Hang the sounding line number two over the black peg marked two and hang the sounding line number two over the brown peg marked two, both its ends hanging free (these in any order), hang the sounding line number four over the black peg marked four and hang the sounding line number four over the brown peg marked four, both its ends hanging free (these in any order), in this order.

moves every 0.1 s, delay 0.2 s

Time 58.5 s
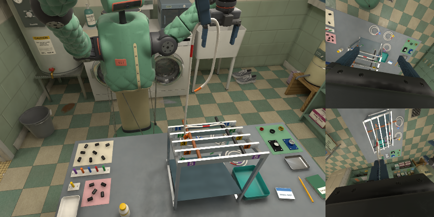C542 R523535356530595503490500599004e413541418 L556584437500600500598500519110e603533555

R497514499
R498518501e500509493
R499519501e499509493
R499520502e499511491
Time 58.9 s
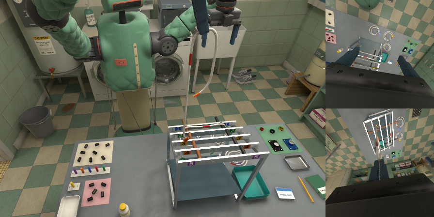C542 R523540355530595503490500599004e410544415 L556584437500600500598500519110e603533555

R499522502e499513490
R500525502e499514490
R501526501e501515490
R503527502e503515490
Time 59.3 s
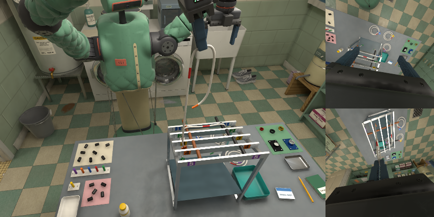C542 R523550356530595503490500599004e404546413 L556584437500600500598500519110e603533555

R505527503e504515490
R506529504e505516490
R507531504e506517490
R509527503e510515492
